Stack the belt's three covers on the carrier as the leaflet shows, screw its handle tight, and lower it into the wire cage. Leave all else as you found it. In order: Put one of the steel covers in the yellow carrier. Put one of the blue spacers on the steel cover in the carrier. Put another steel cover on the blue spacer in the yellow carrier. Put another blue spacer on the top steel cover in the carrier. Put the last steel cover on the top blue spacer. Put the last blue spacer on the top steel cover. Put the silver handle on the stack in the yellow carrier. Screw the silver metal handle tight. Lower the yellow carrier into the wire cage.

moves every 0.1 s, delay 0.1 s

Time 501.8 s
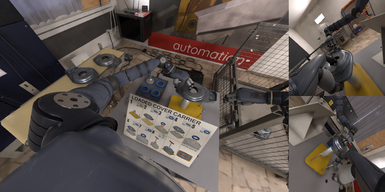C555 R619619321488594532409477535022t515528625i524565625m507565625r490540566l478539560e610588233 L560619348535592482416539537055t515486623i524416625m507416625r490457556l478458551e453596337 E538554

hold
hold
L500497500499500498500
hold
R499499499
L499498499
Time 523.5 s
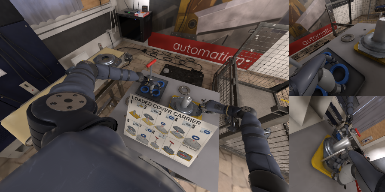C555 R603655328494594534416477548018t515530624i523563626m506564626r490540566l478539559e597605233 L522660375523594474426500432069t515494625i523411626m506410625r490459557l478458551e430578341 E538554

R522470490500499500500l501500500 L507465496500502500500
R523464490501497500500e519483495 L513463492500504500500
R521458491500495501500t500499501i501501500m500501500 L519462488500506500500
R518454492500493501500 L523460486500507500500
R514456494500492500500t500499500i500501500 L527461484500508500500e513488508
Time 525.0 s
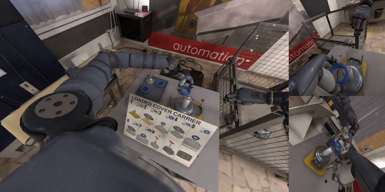C555 R619618321488593533409476534022t515528625i524565626m506565626r490540566l479539559e610588233 L566623347513594468408499461069t515494625i523411626m506410625r490457556l478458551e456568349 E538554

L519501488500503500500
L512500493500502500500
L505500497
hold
hold
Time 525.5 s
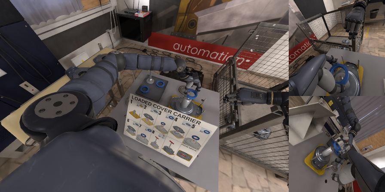C555 R619618321488593533409476535022t515528625i524565626m506565626r490540566l479539559e610588233 L574624343511594468406499465069t515494625i523411626m506410625r490457556l478458551e465570348 E538554

hold
L499507498
L498515497
L498521498e500507498
L499523500e503507498
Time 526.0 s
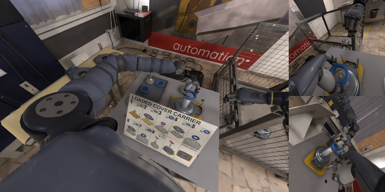C555 R619618321488593534409476534022t515528625i524565626m506565626r490540566l479539559e610588233 L573628342511594468407499465069t515494625i523411626m506410625r490457556l478458551e465571348 E538554

L500526500
L500528499499500499500
L500530500498500499500
L499531501498500499500
L499530501498500499500
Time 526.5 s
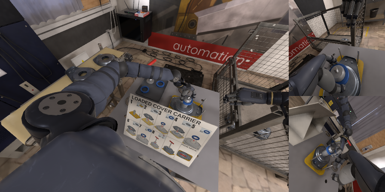C555 R619618321488593534409476534022t515528625i524565626m506565626r490540566l479539559e610588233 L573643342512593466406499465069t515494625i523411626m506410625r490457556l478458551e467578345 E538554

L500527500498500499500
L500520500
L500513500t500486499i500507500m501508499
L500506500t500495500i500502500m500503500
L500502500t500501500i500499500m500499500
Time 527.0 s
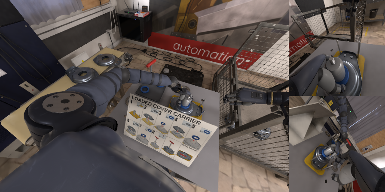C555 R619618321488593533409476535022t515528625i524565626m506565626r490540566l479539559e610588233 L573654342513592464406499465069t515495624i523411626m506410625r490457556l478458551e468585342 E538554

Lt500501500i500497500m499497500
L500501500499500500500t500502500i500496500m500496500
Lt500503500i500496500m500495500
Lt500507500i500495500m500493501r500502504l500502504
Lm500493501r500501504l500501503
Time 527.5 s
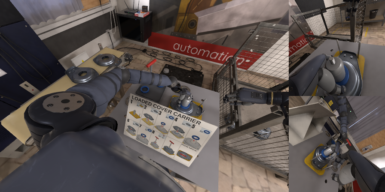C555 R619618321488593534409476535022t515528625i524565626m506565626r490540566l479539559e610588233 L573654342513592463406499465077t514498624i524406626m507407624r490457556l478458551e469586342 E538554

Lt501503500m499494501r500502507l501502505
Lm499495500l500500503
Lm499497500r500501505l500500503
Lr500500502l500500502
Lr500500502
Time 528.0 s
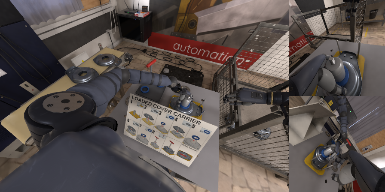C555 R619618321488593534409476534022t515528625i524565626m506565626r490540566l479539559e610588233 L573654342513592463406500465087t515504624i524403626m506400625r490460565l478460557e468586342 E538554

Lm499499500l500500501
Lm499500500
L499500500l501500501
L499492500m499501500
L500482501e498487506
L501471500m500502500l500501501
L501463500m501502500
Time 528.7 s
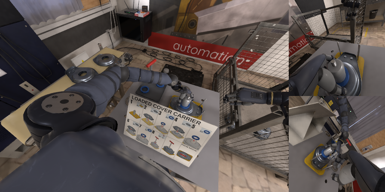C555 R619618321488593533409476535022t515528625i524565626m506565626r490540566l479539559e610588233 L573649342513592463406499465087t515504624i524403626m505401625r490460566l479460559e468583343 E538554

L500458500
L499457500500499500500
L492461504501497500500m500501500
L484467508501493501500t500499500e480478507
L473474514501488502500i500501500m500501500
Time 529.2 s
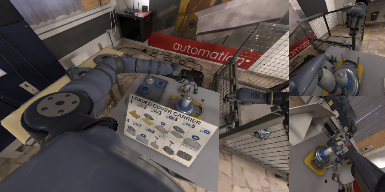C555 R619618321488593534409476534022t515528625i524565626m506565626r490540566l479539559e610588233 L571628344514592465408500461086t515503624i524403626m506403625r490460566l479461560e463573347 E538554

L464479518502484502500i500499500
L460482520502482502500i500501500m500501500
L460482521502482502500t500499500i500499500
L461482521502483502500t500495501i500502500m500503500r500500499l500500499
L462483520502483502500t500499500i500502500m500502500r500499500l501500500
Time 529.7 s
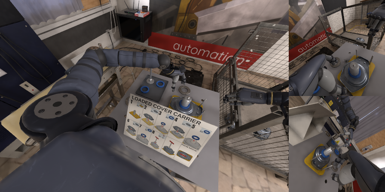C555 R619618321488593534409476534022t515528625i524565626m506565626r490540566l479539559e610588233 L554618353520594473422499438084t515502624i524403626m506404625r490460566l479461560e444565348 E538554

L461483519502482503500t500496500m500502500r500500499e470486494
L460483519502482503500t500501500i500501500r500500501
L460483518502482503500
L460484516502482503500
L460484515502482503500
